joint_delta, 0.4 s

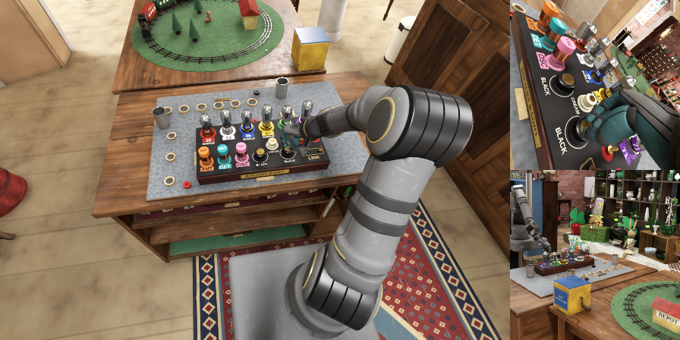R joints 34 27 20 115 56 21 -98, 499 -37 99, 1 0 -100, 87 49 1, 8, tips 13 30 104, 18 51 105, 3 51 105. Torso joints 519. Base. Head -9 56. Camera 9 148 724, 55 -8 -83, -15 -99 0

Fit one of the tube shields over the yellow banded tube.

R437429401425372580731553t500473500i500525500m500525500 B500500500
